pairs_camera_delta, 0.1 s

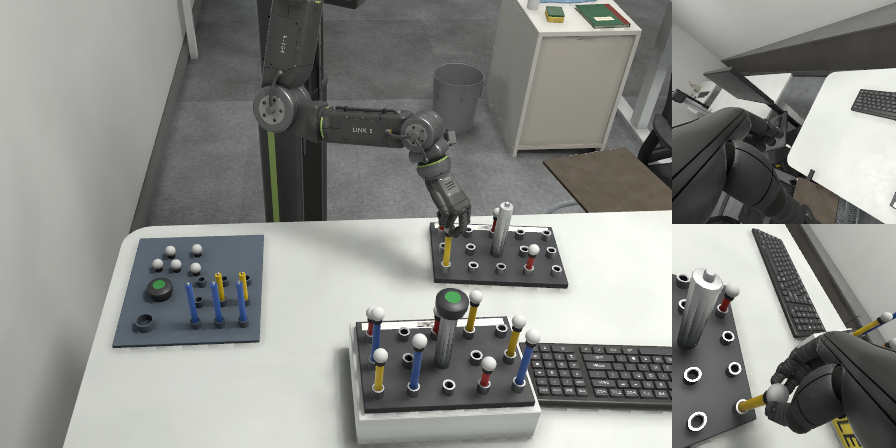R 223 4 1294, -3 72 69, 62 56 -55, 14, tips 12 26 104, 20 52 105, 4 53 104, -8 37 47, -18 35 43. L 462 -475 1102, -1 76 65, -89 -30 34, 81, tips 13 10 103, 18 -89 104, 3 -90 105, -11 -90 102, -24 -88 86. Base. Camera 957, 1 -76 -64

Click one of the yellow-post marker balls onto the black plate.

R: position x=+0 y=+4 z=+3 grip=-14 thumb thumb_x=+2 thumb_y=+11 thumb_z=-3 index index_x=-1 index_y=-6 index_z=-2 middle middle_x=+1 middle_y=-5 middle_z=-2 ring ring_x=+0 ring_y=+0 ring_z=+0 little little_x=+0 little_y=+0 little_z=+0 | L: position x=+0 y=+0 z=+0 | base forward=+0 left=+0 turn_left=+0.0
